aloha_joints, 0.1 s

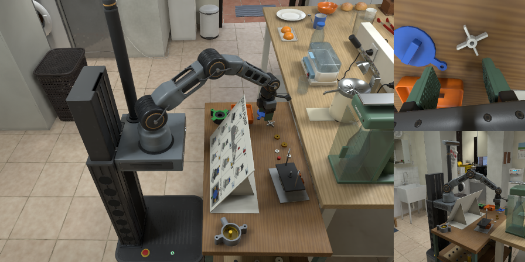R joints -24 54 73 0 52 10, 575 230 941, 0 0 -100, 25 -97 0, 62. Torso joints 585. Base. Camera 301 -969 1964, -4 72 -69, 100 2 -4
[-0.418, 0.943, 1.281, 0.003, 0.914, 0.168, 0.66, 0.585, 0.000, 0.000, 0.000]

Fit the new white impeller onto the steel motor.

[-0.383, 1.021, 1.175, 0.006, 0.933, 0.070, 0.66, 0.585, 0.000, 0.000, 0.000]
